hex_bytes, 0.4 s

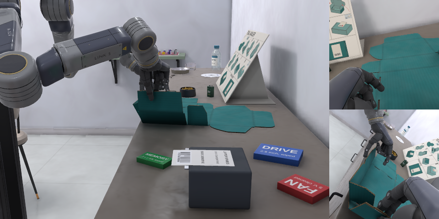R -42 232 1029, 4 98 17, 24 -18 96, 0, tips 14 41 124, 23 54 126, 5 54 125, -10 42 56, -22 41 51. L -38 288 1285, 14 88 -46, -99 11 -9, 49, tips 15 -3 124, 15 -90 126, 6 -43 74, -10 -40 66, -21 -39 60. Base. Camera 342, 0 26 97, 100 1 0

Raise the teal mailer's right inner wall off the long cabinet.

6E66D17D380D81474EFF08008008008008008008008008008008008008008008008018007F38008008007E6800800800800800800800800800800800800800800800800800800
